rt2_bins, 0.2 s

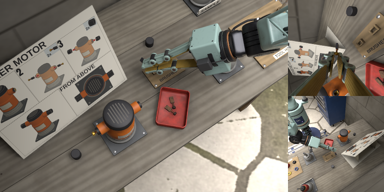R 883 194 114, 48 67 -57, -57 -26 -78, 10. Base. Camera 536 493 1059, 27 -22 -94, -55 -83 4

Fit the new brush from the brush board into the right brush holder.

0 119 128 130 112 102 170 255 128 128 128
